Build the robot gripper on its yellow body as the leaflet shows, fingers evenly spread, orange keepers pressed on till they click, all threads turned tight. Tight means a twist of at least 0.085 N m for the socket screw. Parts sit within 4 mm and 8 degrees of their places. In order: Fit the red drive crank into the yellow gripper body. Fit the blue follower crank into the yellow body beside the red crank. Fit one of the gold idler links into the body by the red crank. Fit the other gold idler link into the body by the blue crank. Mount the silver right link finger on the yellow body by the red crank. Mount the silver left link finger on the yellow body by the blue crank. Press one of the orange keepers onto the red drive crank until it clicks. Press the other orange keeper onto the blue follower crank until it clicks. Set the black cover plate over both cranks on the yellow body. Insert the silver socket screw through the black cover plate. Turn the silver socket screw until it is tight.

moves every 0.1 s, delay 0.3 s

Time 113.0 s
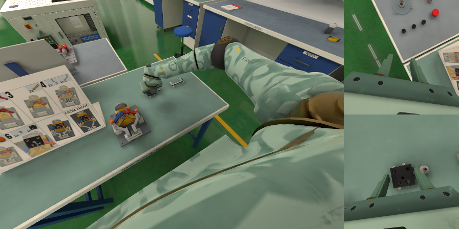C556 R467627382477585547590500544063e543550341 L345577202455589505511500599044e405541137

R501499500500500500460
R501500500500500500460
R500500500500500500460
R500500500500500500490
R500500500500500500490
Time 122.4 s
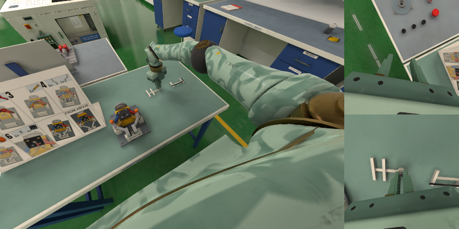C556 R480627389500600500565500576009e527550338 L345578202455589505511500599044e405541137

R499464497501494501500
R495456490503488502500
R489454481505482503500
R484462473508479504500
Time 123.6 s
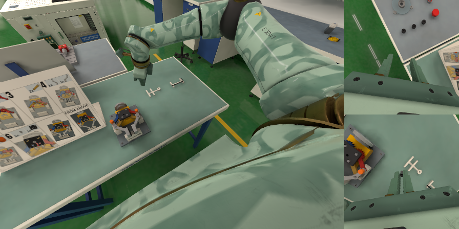C556 R463598362482596520502480598009e543527342 L345577202455589505511500599044e405541137

R476505462493478489500
R474511460494478490500
R475517460495480493500
R483521472497485496500
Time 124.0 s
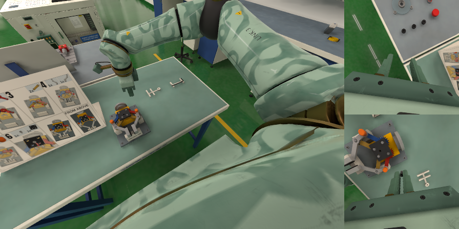C556 R452598345491599508463490592009e528525339 L345578202455589505511500599044e405541137

R492521486499491499500
R497513496500496501500
hold
hold
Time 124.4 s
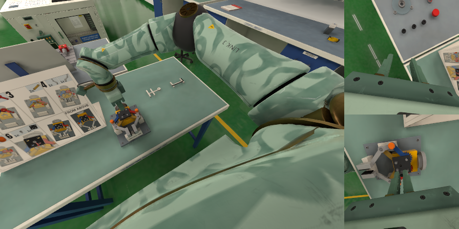C556 R443606331500600500440500580009e512529332 L345578202455589505511500599044e405541138

hold
R500503499501500499500
R500506499
hold
R500501500
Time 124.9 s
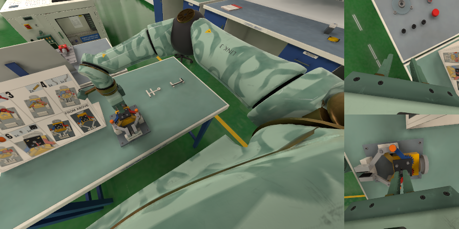C556 R442609330499600500438499578009e511532331 L345578202455589505511500599044e405541137

hold
hold
R500502499
R500504500500500499500
R500504500
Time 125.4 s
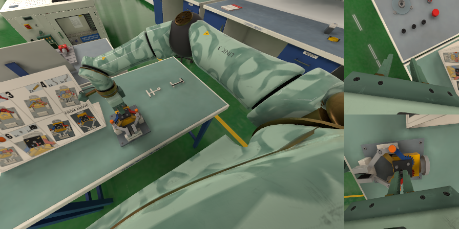C556 R442610330500600501438499578009e510532331 L345578202455589505511500599044e405541137

R500503500
R501502500
R501502500
hold
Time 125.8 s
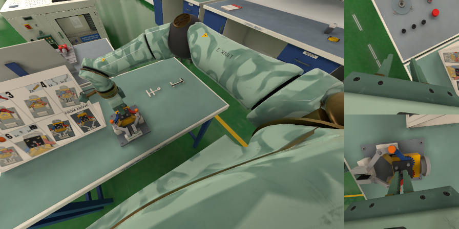C556 R442612330501600501438500578009e509533330 L345578202455589505511500599044e405541137

hold
hold
R500501500
R500502500
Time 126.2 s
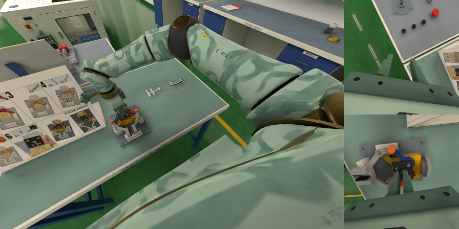C556 R442613330501600501438500578009e509534330 L345578202455589505511500599044e405541137

R501503500
R501503500
R501503500
R500502500
hold
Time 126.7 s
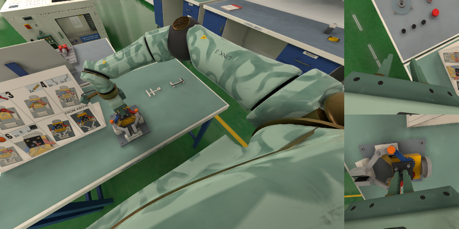C556 R442614330501600501438500578009e509535330 L345578202455589505511500599044e405541137

hold
R500501500500524501500
R500500500501548501500
R500500500501557500500
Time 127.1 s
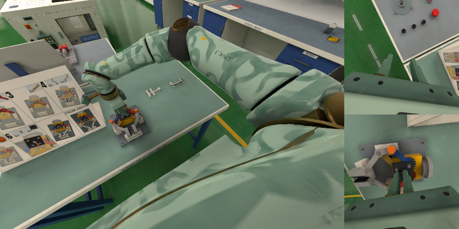C556 R442614330501600501438500578009e509535330 L345578202455589505511500599044e405541137

R500500500500557501500
R500500500501558501500
R500500500501557500500
R500500500501557500500
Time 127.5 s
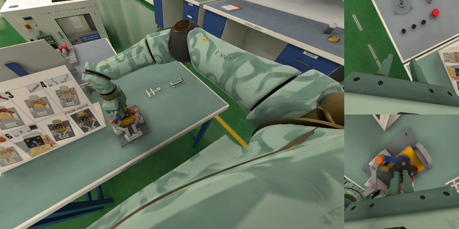C556 R442614330501600501501499600009e510536330 L345578202455589505511500599044e405541137

R500500499501558501500
R500500499501557501500
R500500499500557501500
R499500499500557501500
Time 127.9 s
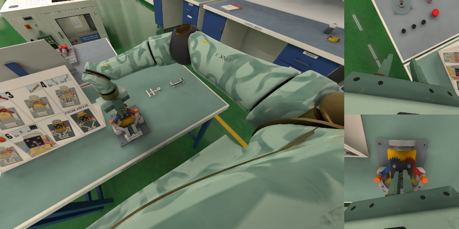C556 R442615330501600501578499563008e510538331 L345578202455589505511500599044e405541137

R499500499500557500500
R499500499500557501500
R499500499500557501500
R499500499500557501500
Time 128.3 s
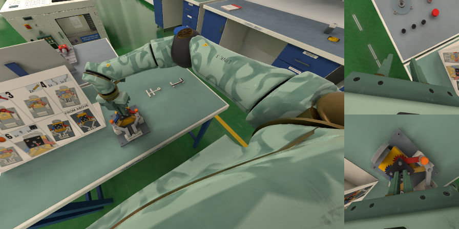C556 R442615330501600501598499481008e511541331 L345578202455589505511500599044e405541137

R498500499501553501500
R498500499500532501500
R498500499500511501500
hold
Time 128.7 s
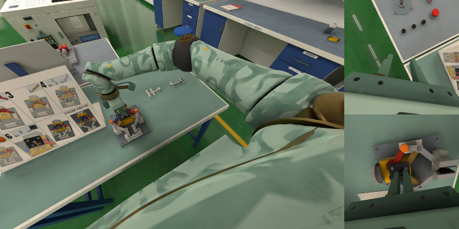C556 R442615330501600501549500413008e512544332 L345578202455589505511500599044e405541137

hold
R498500499500499501510
R498500499500499501507
hold
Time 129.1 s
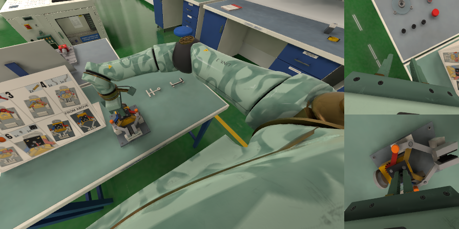C556 R442615330501600501531501405008e512545331 L345577202455589505511500599044e405541137

hold
R501499500500496500500
R501499500500476500500
R500499500499454499500
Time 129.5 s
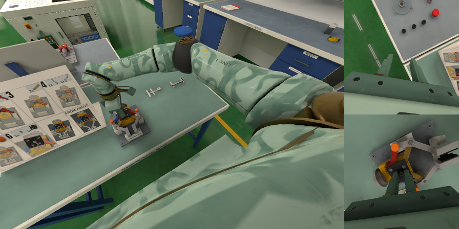C556 R442615330501600501531501405015e512545331 L345578202455589505511500599044e405541137

R500499500499444499500
R500499500500442500500
R501499500500443500500
R501499500499443500500
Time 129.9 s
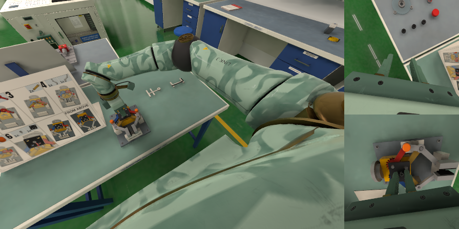C556 R442615330501600501571500430015e512544331 L345578202455589505511500599044e405541137

R501500500499443499500
R500499500500443500500
R500499500500443500500
R501500500499443500500
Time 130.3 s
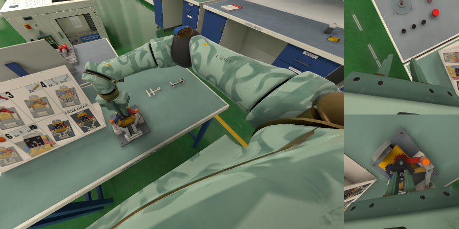C556 R442615330501600501600499509015e511540331 L345578202455589505511500599044e405541137

R501500500499443500500
R500499500500443500500
R500499500500443499500
R500500499499443499500
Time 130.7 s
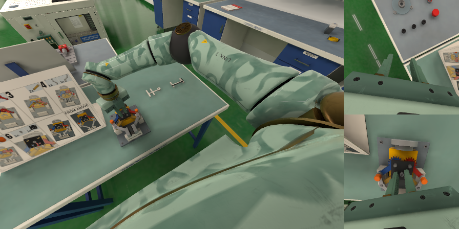C556 R442614330501600501557499582015e510538331 L345578202455589505511500599044e405541137

R500500500499443500500
R501499500499443500500
R501499500499442500500
R500500500499443500500
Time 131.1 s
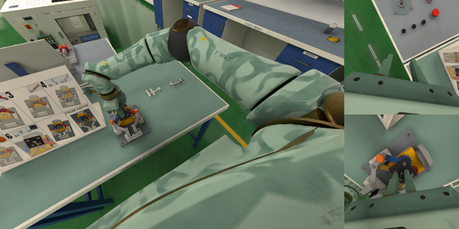C556 R442615330501600501474499597015e509535330 L345578202455589505511500599044e405541137

R500500500500443500500
R501500500500444499500
R501500500500443499500
R500500500499442500500
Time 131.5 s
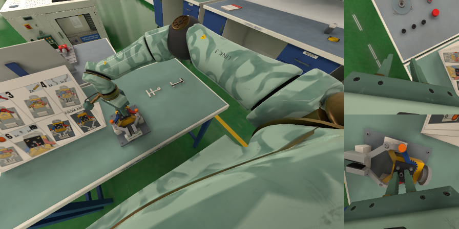C556 R442615330500600501409500542015e509534330 L345578202455589505511500599044e405541137

R500501500499442500500
R501500500499447499485
R501499499500468499500
R500499500500489500500
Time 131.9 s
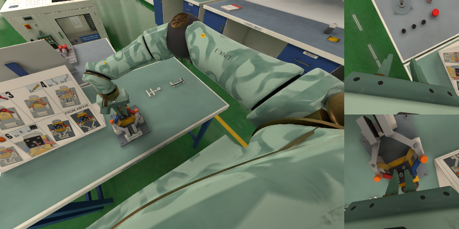C556 R442615330500600501410501457015e508533330 L345578202455589505511500599044e405541137

hold
R500499500500504500500
R500499500500524500500
R500499500501546500500
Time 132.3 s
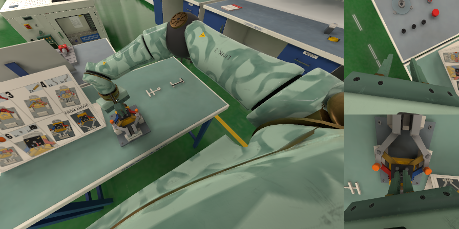C556 R442615330501600501434501425008e508532329 L345578202455589505511500599044e405541137

R500499500501556501500
R500499499501556501500
R500499499501557501500
R500499499500557501500
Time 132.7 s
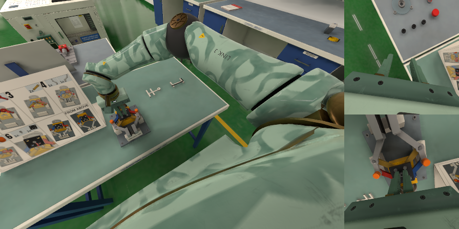C556 R442615330501600501407501463008e508533329 L345578202455589505511500599044e405541137

R500499499500557501500
R499499499501557501500
R499499499501557501500
R499499500500557501500
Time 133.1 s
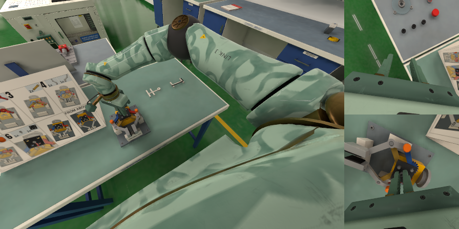C556 R442615330501600501412500547008e509534330 L345578202455589505511500599044e405541137

R499499500500557501500
R499499500501557501500
R499499500501557501500
R499499500501557500500e502507501
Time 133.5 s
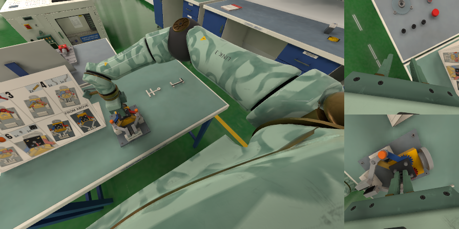C556 R442615330501600500480500598008e509535330 L345578202455589505511500599044e405541137

R499499500501557500500
R499499500501557501500
R499499500502557501500
R499498500501557500500
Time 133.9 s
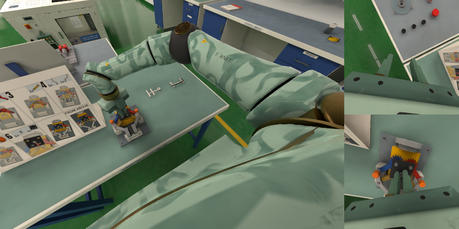C556 R442615330501600500562499579008e510537331 L345578202455589505511500599044e405541137

R499498500501558500500
R499498500501557501500
R499498500501557501500
R499498500500557501500
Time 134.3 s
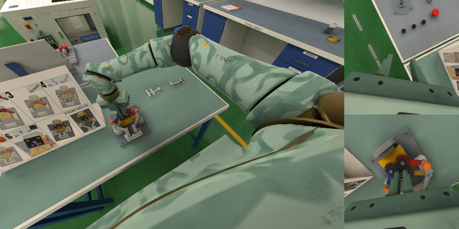C556 R442615330501600501600499503008e511540331 L345578202455589505511500599044e405541137

R499498500500557501500
R499498500501557501500
R499498500501557501500
R499498500501553500500
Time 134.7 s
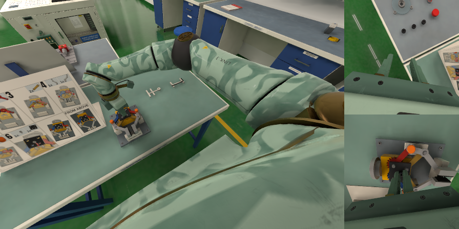C556 R442615330501600501567500426008e512543331 L345578202455589505511500599044e405541137

R499498500500533500500
R499498500500512501500
hold
hold
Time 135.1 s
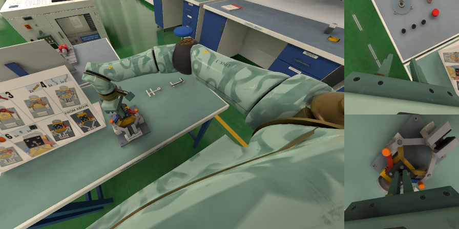C556 R442615330501600501493501400008e512546331 L345578202455589505511500599044e405541137

R499498499500499500510
R499498499500499500508
hold
hold
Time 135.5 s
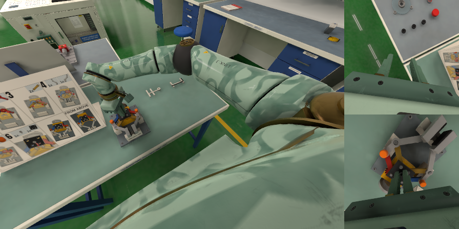C556 R442615330501600500489501401008e512547331 L345578202455589505511500599044e405541137

R501500500500496500500
R501499500500476500500
R500499500500454500500
R501499500500445500500
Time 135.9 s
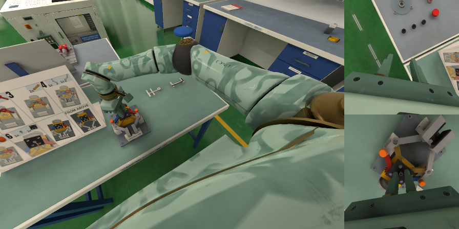C556 R442615330501600500490501401016e512546331 L345578202455589505511500599044e405541137

R501499500499443500500
R501499500499443500500
R500500500500443500500
R500500500500443500500
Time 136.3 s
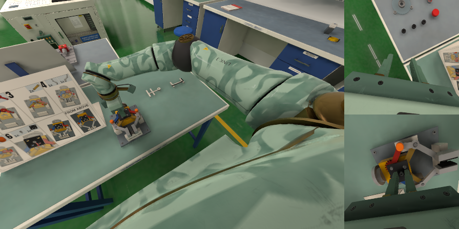C556 R442615330501600501555500416016e512544331 L345578202455589505511500599044e405541137

R501500500500443499500
R500499500500443499500
R500499500499443500500
R501500500499443500500
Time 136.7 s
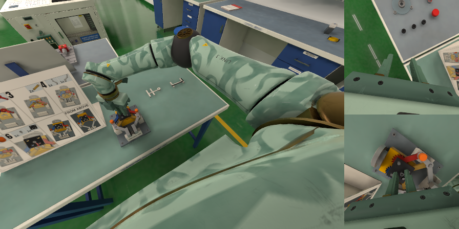C556 R442615330501600501599500488016e511541331 L345578202455589505511500599044e405541137

R501500500500443500500
R500499500500443500500
R500499500499443499500
R500499499499443499500
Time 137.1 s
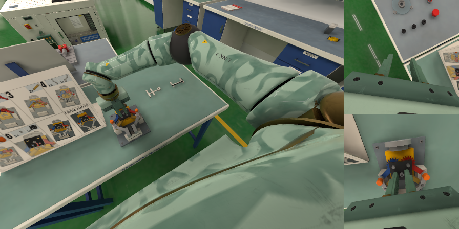C556 R442615330501600501573499568016e510538331 L345578202455589505511500599044e405541137

R500500500499442500500
R501499500499443500500
R501499500500443500500
R501500500499443500500
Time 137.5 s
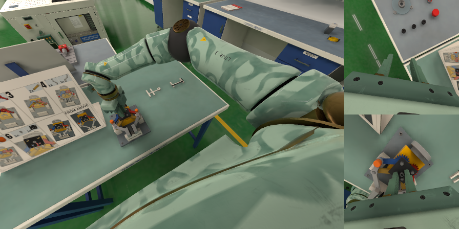C556 R442615330501600501494499600016e509536330 L345578202455589505511500599044e405541137

R500500500499443500500
R500500500500442500500
R501500500500443499500
R501500500499444499500
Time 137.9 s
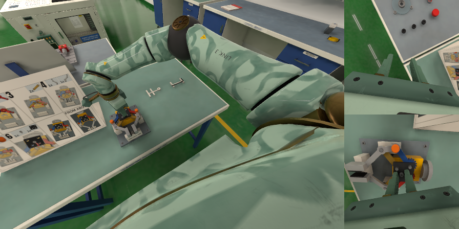C556 R442615330501600501420500560016e509534330 L345578202455589505511500599044e405541137

R500500500499447499484
R500500500500466500500
hold
hold
